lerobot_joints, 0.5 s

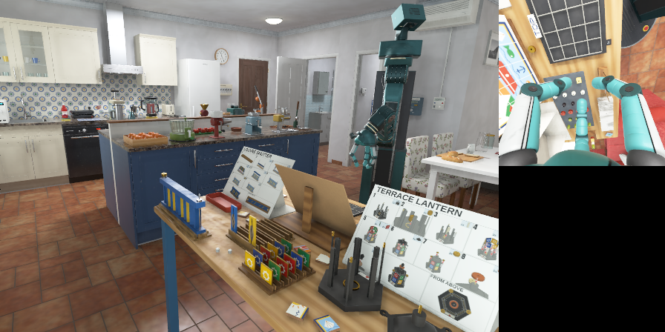R joints 5 16 113 -38 -107 -132, 453 -100 259, 0 0 -100, -31 95 0, 39, tips 0 -27 153, 24 14 152, -24 14 153. Torso joints 837. Base. Camera 1899 -61 589, -89 -38 -25, -39 92 2
{"j1.pos": 5.5, "j2.pos": 16.0, "j3.pos": 113.1, "j4.pos": -38.0, "j5.pos": -106.6, "j6.pos": -132.3, "grip.pos": 26, "thumb_x.pos": 0.0, "thumb_y.pos": -27.4, "thumb_z.pos": 152.7, "index_x.pos": 23.7, "index_y.pos": 13.7, "index_z.pos": 152.1, "middle_x.pos": -24.2, "middle_y.pos": 13.9, "middle_z.pos": 152.6, "t1.pos": 836.7, "forward.pos": 0.0, "left.pos": 0.0, "turn_left.pos": 0.0}

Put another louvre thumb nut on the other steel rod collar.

{"j1.pos": 5.4, "j2.pos": 15.9, "j3.pos": 113.2, "j4.pos": -38.0, "j5.pos": -106.6, "j6.pos": -132.2, "grip.pos": 26, "thumb_x.pos": 0.0, "thumb_y.pos": -27.2, "thumb_z.pos": 152.2, "index_x.pos": 23.0, "index_y.pos": 13.4, "index_z.pos": 151.3, "middle_x.pos": -23.9, "middle_y.pos": 14.2, "middle_z.pos": 152.6, "t1.pos": 836.7, "forward.pos": 92.1, "left.pos": -8.8, "turn_left.pos": -11.4}
